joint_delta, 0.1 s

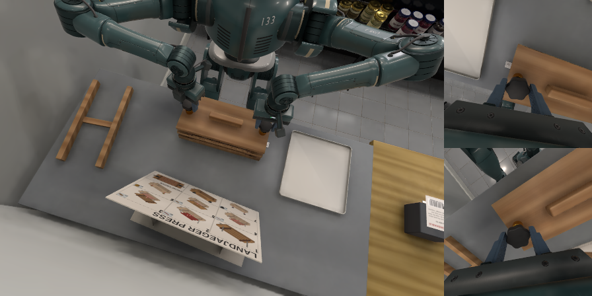R joints 109 45 -100 130 -77 84 -75, 328 -141 143, 0 0 -100, 39 92 0, 45. L joints 126 38 -119 124 -69 71 76, 353 133 144, 0 0 -100, 1 -100 0, 45. Torso joints 376. Base. Camera 729 18 835, -36 -2 -93, -20 98 6

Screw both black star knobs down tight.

R523497477498510487766493 L469515536500488528235493 T499 B500500500
